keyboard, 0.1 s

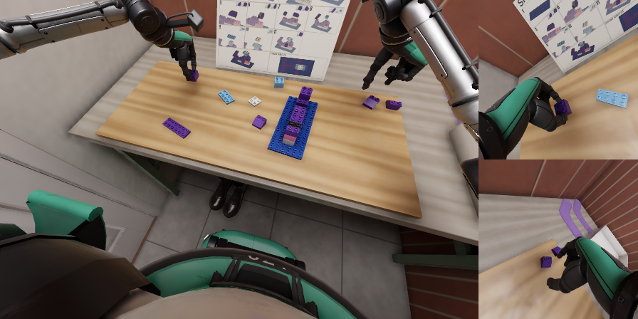R 367 316 408, 1 100 0, 98 -1 20, 32, tips 15 15 125, 15 79 125, 6 44 74, -10 40 66, -22 39 60. L -165 323 500, 0 100 1, -15 0 -99, 15, tips 15 -25 124, 17 -66 126, 6 -44 64, -10 -41 57, -21 -40 52. Base. Camera 419, -4 87 49, 100 4 0

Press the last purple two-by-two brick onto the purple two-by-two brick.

R> d15 f1 s1 e4 L> d20 r2 s13 e1 x14
